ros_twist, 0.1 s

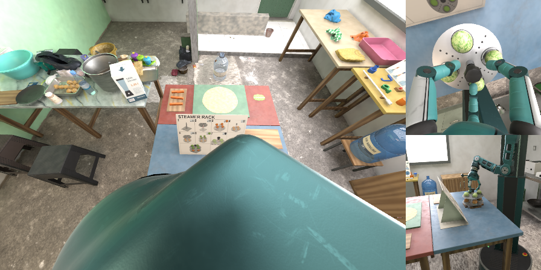R 60 -310 151, -11 -13 -99, -99 12 10, 58, tips 0 -37 153, 32 18 152, -33 19 153. Base. Head -52 62. Camera 70 -51 914, 29 -37 -88, -79 -62 0

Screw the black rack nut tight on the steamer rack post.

twist: {linear: {x: 0.000, y: 0.000, z: 0.000}, angular: {x: 0.39, y: -0.29, z: 0.16}}
gripper: {position: 0.054}
thumb: {thumb_x: 0.000, thumb_y: 0.030, thumb_z: 0.000}
index: {index_x: -0.021, index_y: -0.013, index_z: -0.001}
middle: {middle_x: 0.028, middle_y: -0.022, middle_z: -0.001}
cmd_vel: {linear: {x: 0.000, y: 0.000}, angular: {z: 0.00}}
head: {pan: 0.00, tilt: 0.00}
